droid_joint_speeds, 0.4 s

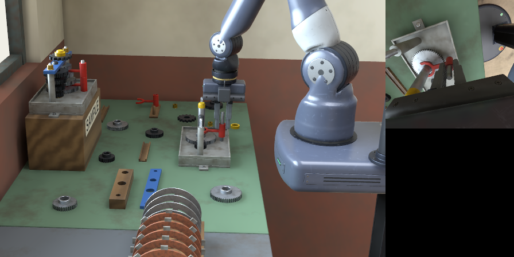R joints 31 30 123 0 27 60, 305 -146 73, 1 0 -100, -100 1 -1, 17. Torso joints 575. Camera 368 1437 669, 1 -93 -36, -100 -2 2

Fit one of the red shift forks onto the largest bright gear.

[0.00, 0.10, 0.00, 0.00, -0.10, 0.00, 0.93, 0.000]
